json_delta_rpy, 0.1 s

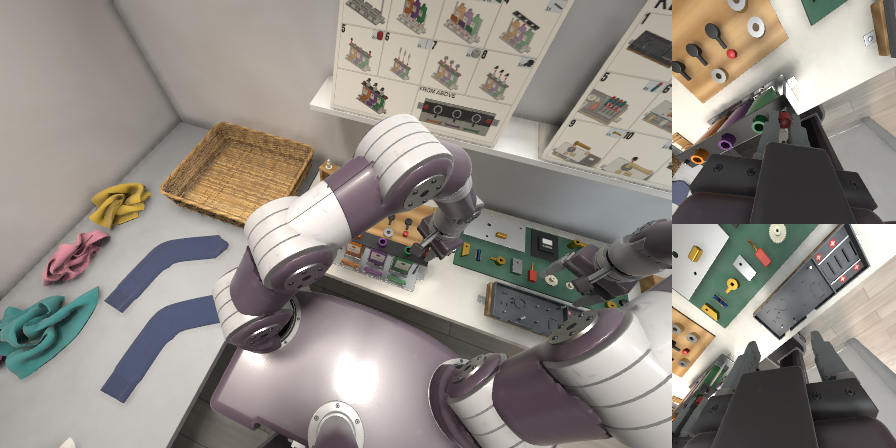R 376 -394 215, 0 1 -100, -53 -85 -1, 74. L 373 -93 169, 0 0 -100, -66 -75 0, 17. Base. Camera 5 22 827, 47 19 -86, 36 -93 0

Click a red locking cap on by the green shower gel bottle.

{"left": {"position": {"x": 0.7, "y": -0.1, "z": -6.0}, "grip": 0.09}}
